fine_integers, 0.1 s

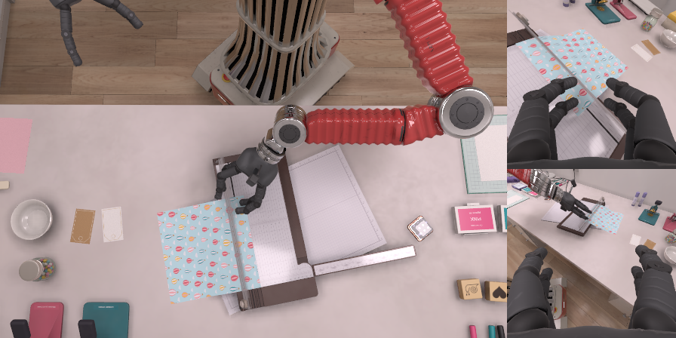R 523 -44 253, 14 83 -54, 99 -15 3, 126, tips 18 -74 147, 18 74 147, -18 74 147, -18 -74 147. L 560 360 82, 79 2 -62, 18 -97 19, 42, tips 18 29 147, 18 -29 146, -18 -29 146, -18 29 147. Camera 599 467 1035, -13 -12 -98, -71 71 0
52250,-4364,25266,-17474,-15335,-9880,12610,1842,-7382,14668,1842,7363,14674,-1842,7363,14674,-1842,-7363,14674,56014,35961,8203,27176,3710,13261,4195,1842,2892,14669,1842,-2904,14650,-1842,-2892,14639,-1842,2873,14674

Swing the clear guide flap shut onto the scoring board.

52284,-4368,25232,-17478,-15338,-9889,12610,1842,-7381,14669,1842,7362,14675,-1842,7362,14675,-1842,-7362,14675,55580,35554,7636,26798,3524,13474,4207,1842,2912,14622,1842,-2895,14655,-1842,-2884,14644,-1842,2853,14674
